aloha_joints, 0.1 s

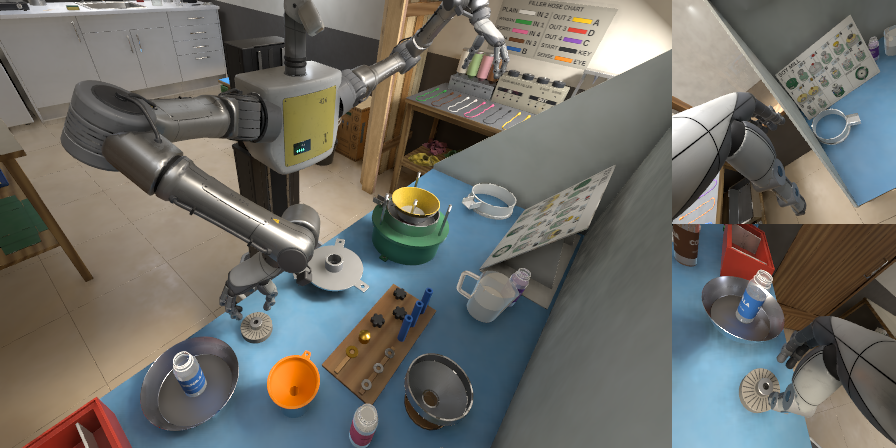R joints 102 84 -121 110 -90 93 -19, 432 -463 864, 0 1 -100, -54 -84 -1, 44, tips 14 21 134, 25 81 135, 7 80 135, -11 44 71. L joints -28 93 76 115 102 -98 25, 386 554 1197, 0 0 -100, -100 0 0, 104, tips 9 10 133, 25 -112 135, 7 -113 135, -11 -113 131. Torso joints 612. Base. Camera 813 -662 1464, -49 59 -65, 73 68 7
[-0.487, 1.625, 1.331, 2.011, 1.787, -1.708, 0.429, 1.00, 0.009, 0.010, 0.133, 0.025, -0.112, 0.135, 0.007, -0.113, 0.135, -0.011, -0.113, 0.131, 1.780, 1.472, -2.110, 1.915, -1.576, 1.630, -0.328, 0.42, 0.014, 0.021, 0.134, 0.025, 0.081, 0.135, 0.007, 0.080, 0.135, -0.011, 0.044, 0.071, 0.612, 0.000, 0.000, 0.000]

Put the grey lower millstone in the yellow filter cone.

[-0.487, 1.625, 1.332, 2.012, 1.788, -1.709, 0.429, 1.00, 0.009, 0.010, 0.133, 0.025, -0.112, 0.135, 0.007, -0.113, 0.135, -0.011, -0.113, 0.131, 1.771, 1.461, -2.111, 1.914, -1.580, 1.627, -0.309, 0.42, 0.013, 0.021, 0.134, 0.025, 0.081, 0.135, 0.007, 0.080, 0.135, -0.011, 0.044, 0.071, 0.613, 0.000, 0.000, 0.000]
